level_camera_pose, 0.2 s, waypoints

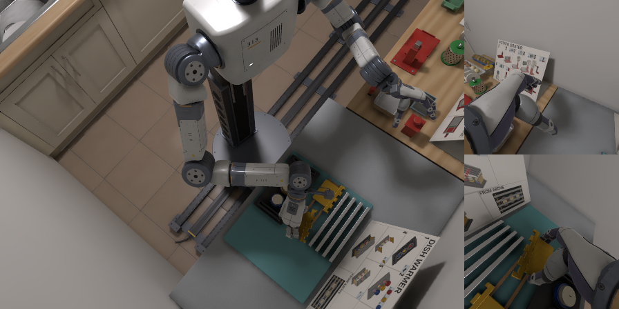R 120 1338 224, 21 98 -6, -44 4 -90, 85, tips 15 -3 124, 24 96 125, 6 97 125, -10 43 56, -22 42 51. L 488 1161 519, 20 78 -59, -98 11 -18, 96, tips 15 12 123, 21 -106 124, 4 -106 125, -13 -107 122, -28 -104 102. Base. Camera 1421, -8 94 34, 100 9 0
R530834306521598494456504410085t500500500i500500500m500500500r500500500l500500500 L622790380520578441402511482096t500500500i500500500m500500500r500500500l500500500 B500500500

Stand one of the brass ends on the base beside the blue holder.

R526831306532595497475505403070t502536499i499481501m500483499
